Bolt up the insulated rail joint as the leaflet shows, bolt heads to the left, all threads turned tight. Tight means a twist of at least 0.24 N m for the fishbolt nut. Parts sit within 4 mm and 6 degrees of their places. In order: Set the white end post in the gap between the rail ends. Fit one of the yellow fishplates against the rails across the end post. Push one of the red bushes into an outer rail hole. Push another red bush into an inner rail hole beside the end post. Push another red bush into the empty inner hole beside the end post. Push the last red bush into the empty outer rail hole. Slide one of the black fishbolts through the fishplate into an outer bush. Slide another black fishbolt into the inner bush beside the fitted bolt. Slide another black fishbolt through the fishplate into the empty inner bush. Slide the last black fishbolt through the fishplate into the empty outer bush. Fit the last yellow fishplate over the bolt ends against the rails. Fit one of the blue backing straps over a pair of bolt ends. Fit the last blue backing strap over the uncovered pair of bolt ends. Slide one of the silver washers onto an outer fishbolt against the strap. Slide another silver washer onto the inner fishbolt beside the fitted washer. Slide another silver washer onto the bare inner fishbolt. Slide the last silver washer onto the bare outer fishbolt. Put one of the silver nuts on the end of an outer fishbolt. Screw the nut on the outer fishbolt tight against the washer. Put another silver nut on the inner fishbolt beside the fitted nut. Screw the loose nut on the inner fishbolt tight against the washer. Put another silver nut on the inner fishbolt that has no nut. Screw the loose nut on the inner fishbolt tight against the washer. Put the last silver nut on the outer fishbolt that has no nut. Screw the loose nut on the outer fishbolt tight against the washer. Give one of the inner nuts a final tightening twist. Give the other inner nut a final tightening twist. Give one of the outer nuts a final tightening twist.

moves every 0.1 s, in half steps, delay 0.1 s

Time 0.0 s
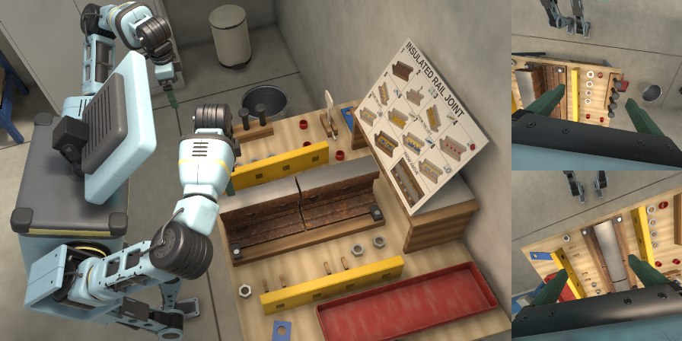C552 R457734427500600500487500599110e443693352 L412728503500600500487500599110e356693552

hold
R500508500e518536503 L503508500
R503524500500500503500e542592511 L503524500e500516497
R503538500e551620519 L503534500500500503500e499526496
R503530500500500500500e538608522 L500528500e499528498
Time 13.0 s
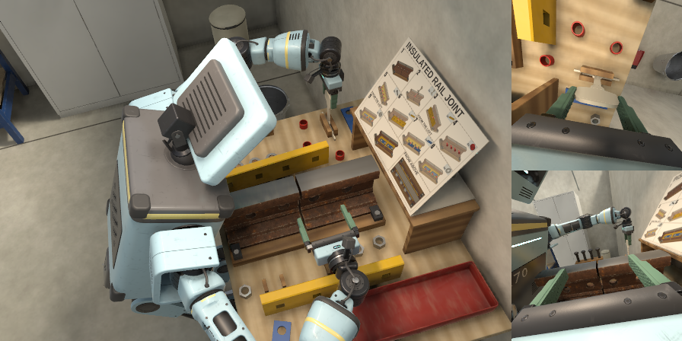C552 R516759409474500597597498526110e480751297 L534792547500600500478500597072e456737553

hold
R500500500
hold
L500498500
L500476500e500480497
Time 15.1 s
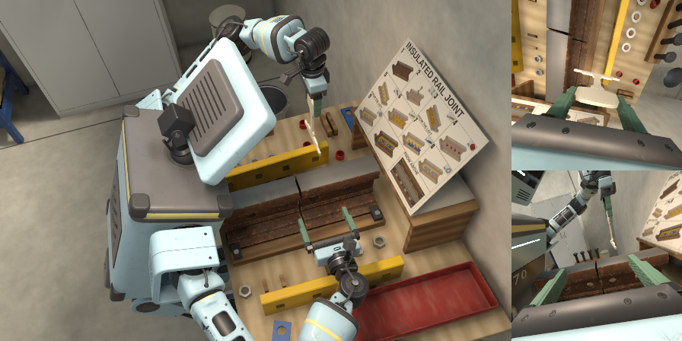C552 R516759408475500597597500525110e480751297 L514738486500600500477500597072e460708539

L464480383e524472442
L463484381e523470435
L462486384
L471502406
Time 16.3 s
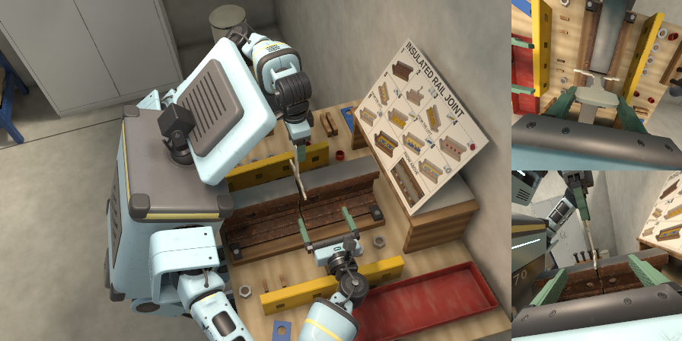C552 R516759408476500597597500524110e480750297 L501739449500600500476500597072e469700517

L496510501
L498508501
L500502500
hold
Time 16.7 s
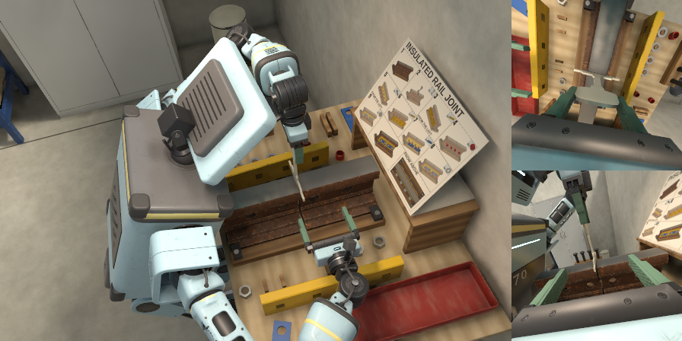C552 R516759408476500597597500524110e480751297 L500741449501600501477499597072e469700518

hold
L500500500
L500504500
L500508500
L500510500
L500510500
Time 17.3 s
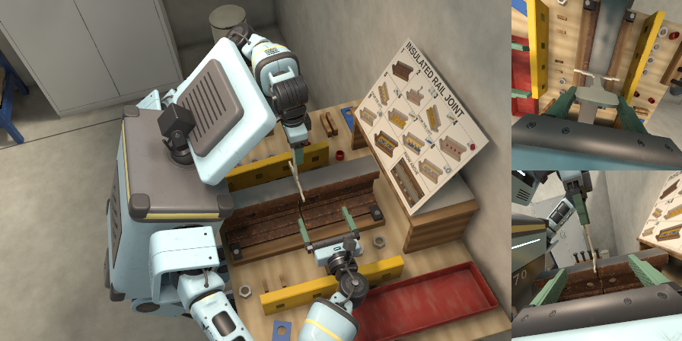C552 R516759408476500597597500524110e480751297 L500742449501600501477499597072e469701518

hold
L500500500
hold
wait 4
L500496500
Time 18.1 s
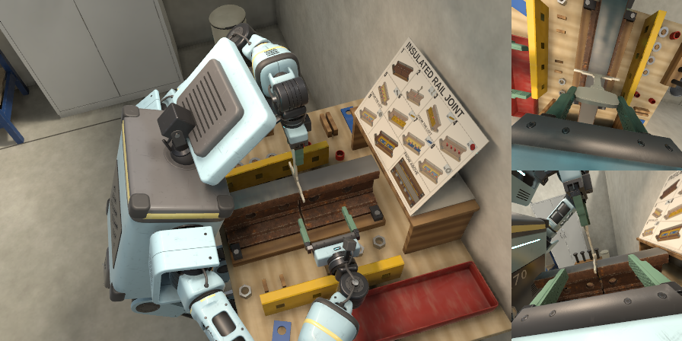C552 R516759408476500597597500524110e480751297 L500742449501600501477499597072e469701518

L500494500
hold
hold
hold
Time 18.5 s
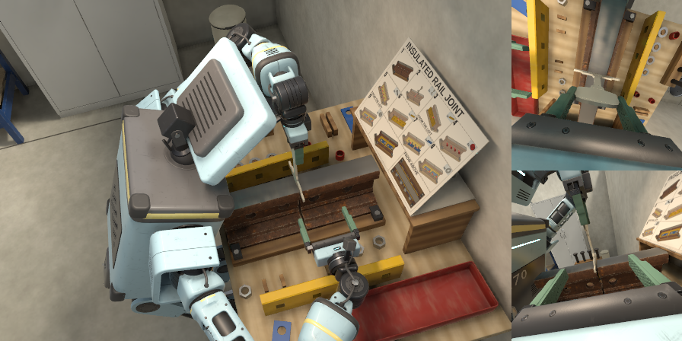C552 R516759408476500597597500524110e480751297 L500741449501600501477499597072e469701518

L500502500
L500506500
L503508500
L503510500
L500500500
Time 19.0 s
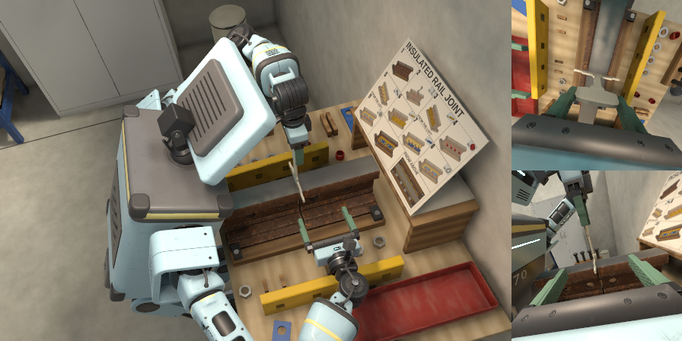C552 R516759408476500597597500524110e480750297 L500742449501600501477499597072e469701518

hold
hold
hold
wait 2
L501496502
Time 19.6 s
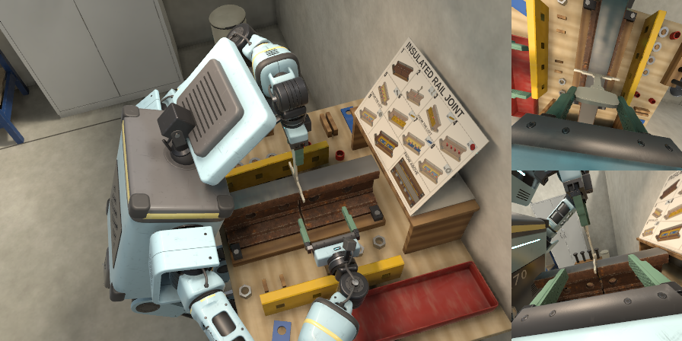C552 R516759408476500597597500524110e480751297 L500742449501600501477499597072e469701518

L501494502
hold
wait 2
L499502498
L499506498
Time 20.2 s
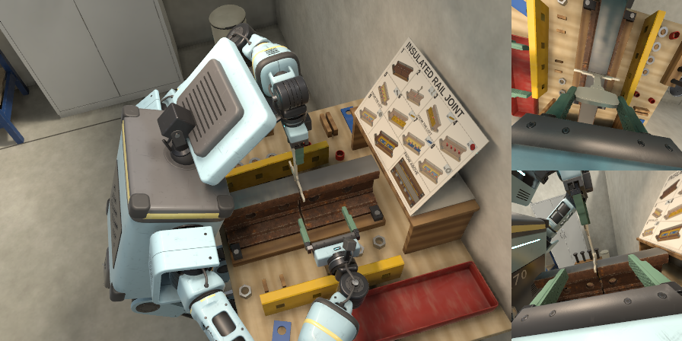C552 R516759408476500597597500524110e480750297 L500741449501600501477499597072e469701518

L499510498
L500510500
L500500500
hold
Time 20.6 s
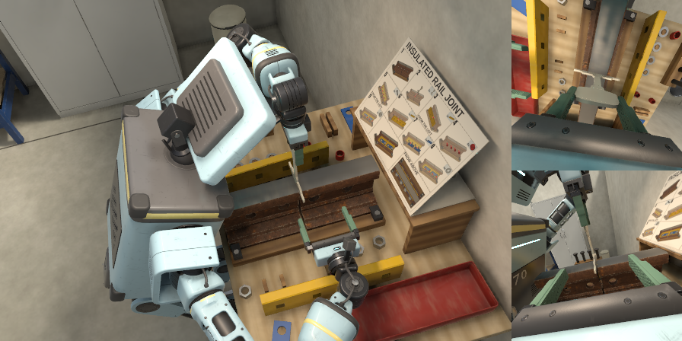C552 R516759408476500597597500524110e480750297 L500742449501600501477499597072e469701518

hold
hold
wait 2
L500496500
L500494500
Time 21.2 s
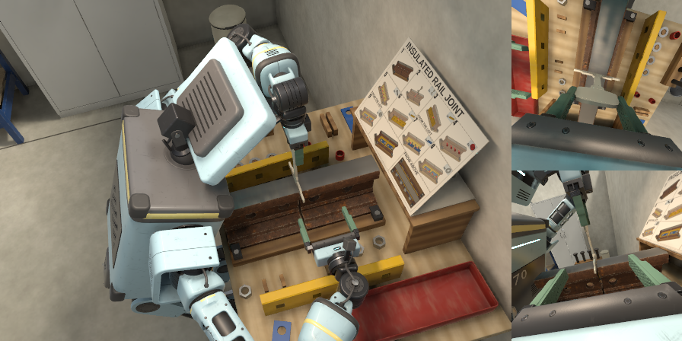C552 R516759408476500597597500524110e480751297 L500742449501600501477499597072e470701518

hold
hold
hold
L501500502
L504502502
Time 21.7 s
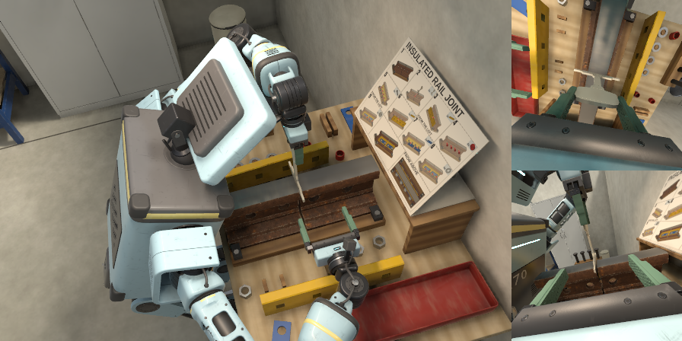C552 R516759408476500597597500524110e480750297 L500741449501600501477499597072e469701518

L504504502
L503508500
L500508500
L500500500
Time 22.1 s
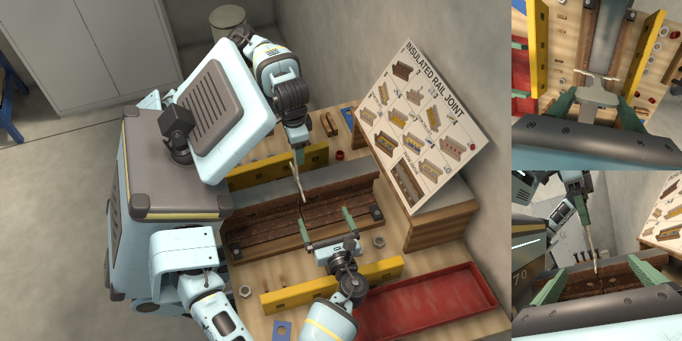C552 R516759408476500597597500524110e480750297 L500742449501600501477499597072e470702518

hold
hold
hold
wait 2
L500496500
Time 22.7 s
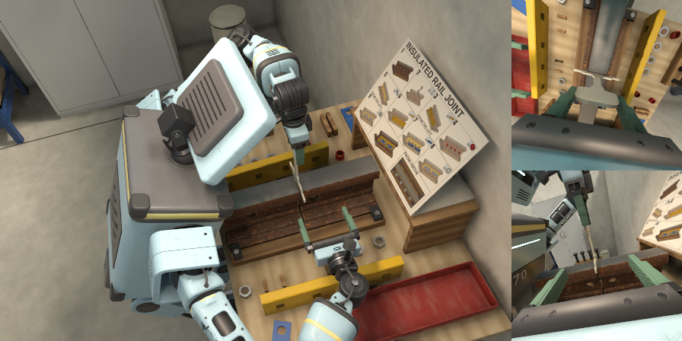C552 R516759408476500597597500524110e480751297 L500742449501600501477499597072e470702518

L500494500
hold
hold
hold
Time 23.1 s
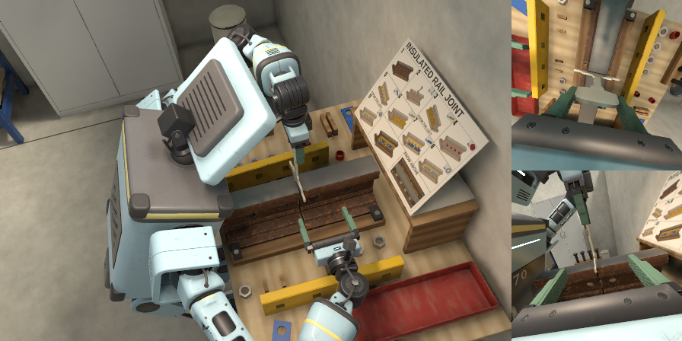C552 R516759408476500597597500524110e480750297 L500741449501600501477499597072e470701518

L497500500
L496502498
L496504498
L497506500
L500508500
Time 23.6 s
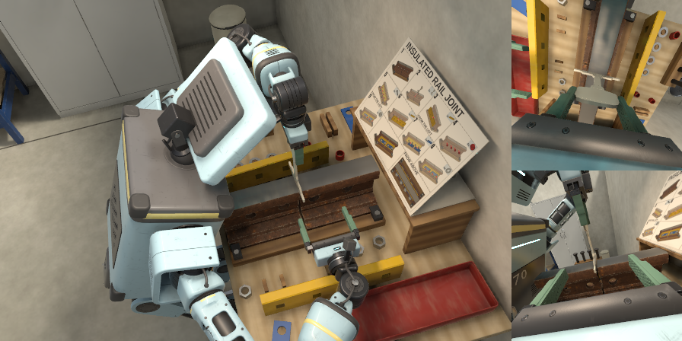C552 R516759408476500597597500524110e480750297 L500742449501600501477499597072e470701518

L500510500
L500500500
hold
hold
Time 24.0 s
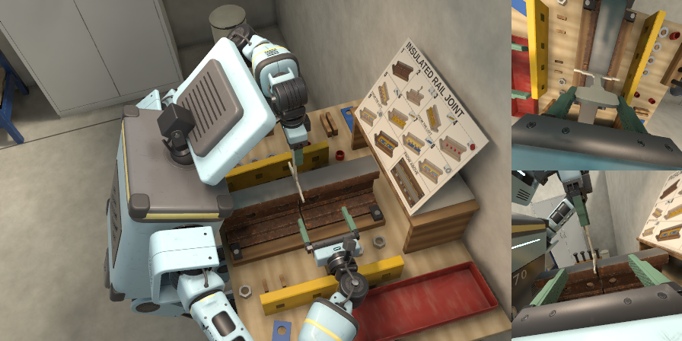C552 R516759408476500597597500524110e480751297 L500742449501600501477499597072e470702519

hold
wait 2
L500496500
L500494500
hold
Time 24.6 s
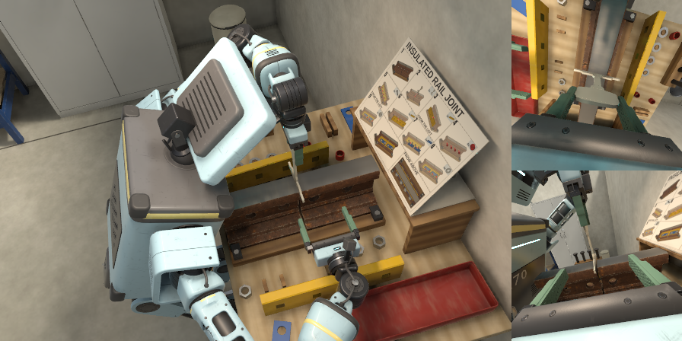C552 R516759408476500597597500524110e480751297 L500742449501600501477499597072e470702518

hold
hold
L503500500
L507500502
L507504502
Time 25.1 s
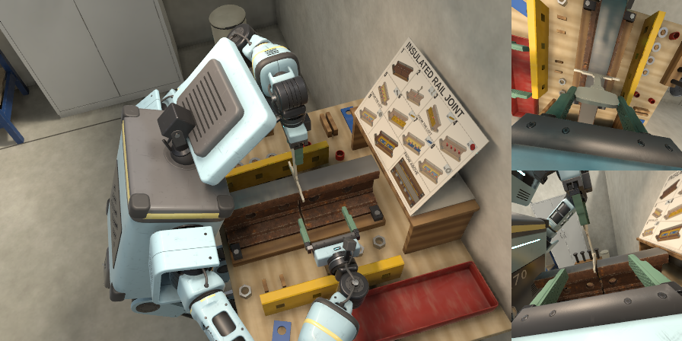C552 R516759408476500597597500524110e480750297 L500741449501600501477499597072e470701518

L504508502
L500508500
L500500500
hold
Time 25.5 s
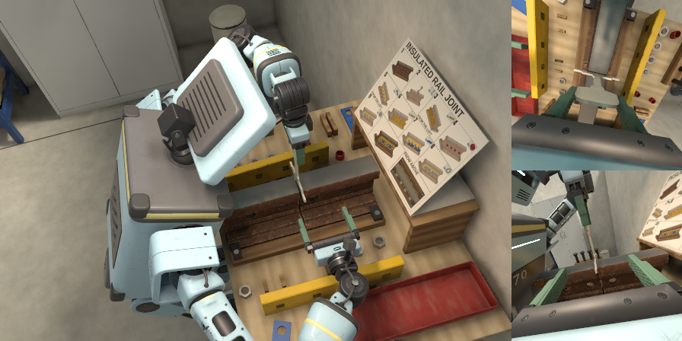C552 R516759408476500597597500524110e480750297 L501742449501600501477499597072e470702518

hold
hold
hold
hold
L500496500
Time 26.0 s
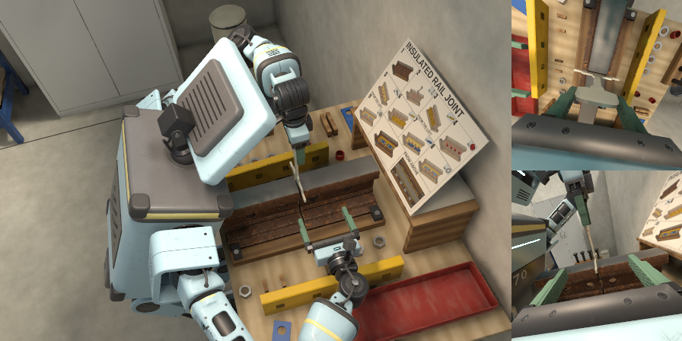C552 R516759408476500597597500524110e480751297 L501742449501600501477499597072e470702518

L500494500
hold
hold
hold
L497500500
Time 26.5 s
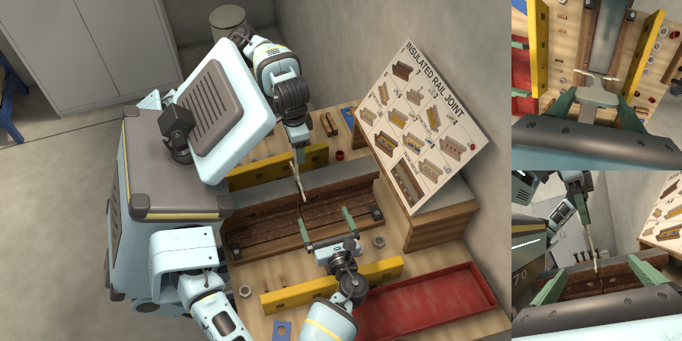C552 R516759408476500597597500524110e480751297 L501741449501600501477499597072e470702518

L493500498
L493502498
L494506500
L497508500
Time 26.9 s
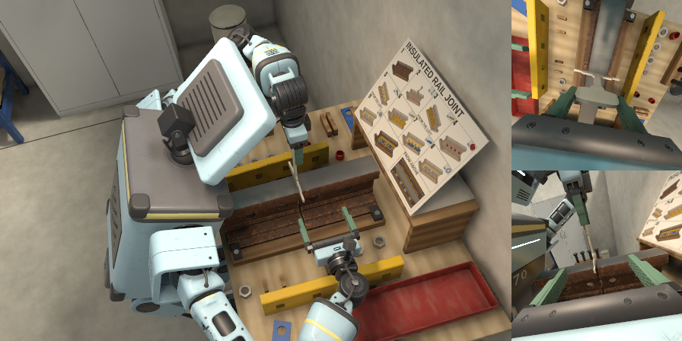C552 R516759408476500597597500524110e480750297 L500742449501600501477499597072e470702518

L500510500
L500500500
hold
hold
L500500500
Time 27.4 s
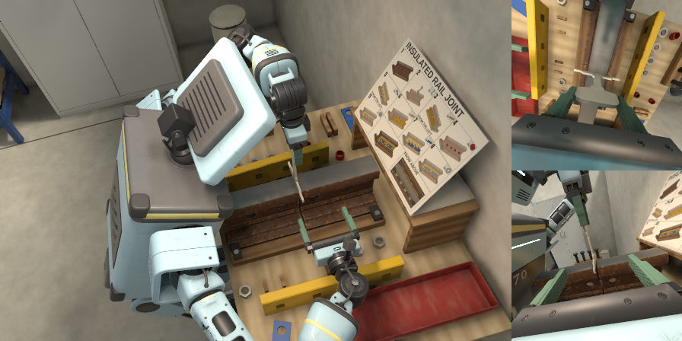C552 R516759408476500597597500524110e480751297 L499742449501600501477499597072e470702519

hold
hold
L500496500
L500494500
hold
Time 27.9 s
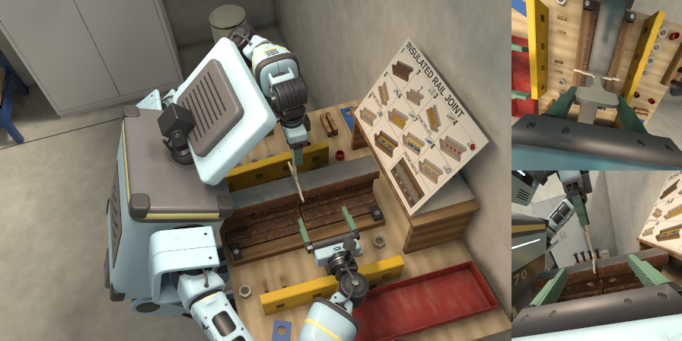C552 R516759408476500597597500524110e480751297 L499742449501600501477499597072e470702519

hold
hold
L504500502
L507500502
hold
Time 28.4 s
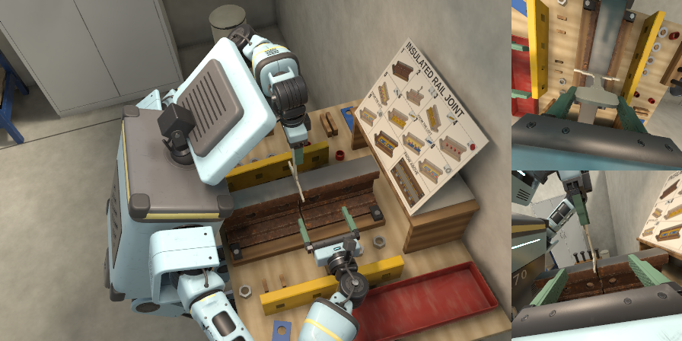C552 R516759408476500597597500524110e480750297 L500741449501600501477499597072e470702518

hold
hold
L500502500
L500506500
L500510500
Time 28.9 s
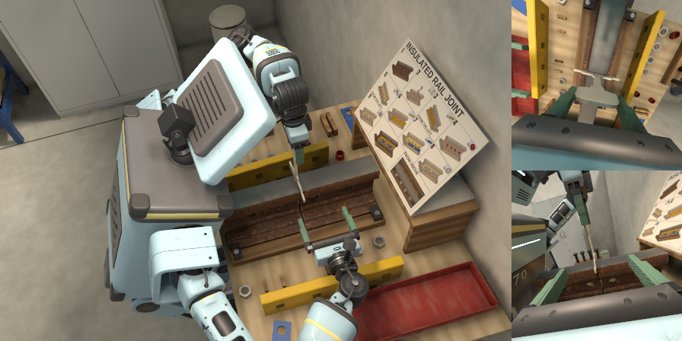C552 R516759408476500597597500524110e480750297 L500742449501600501477499597072e470702518

L500510500
L500508500
hold
hold
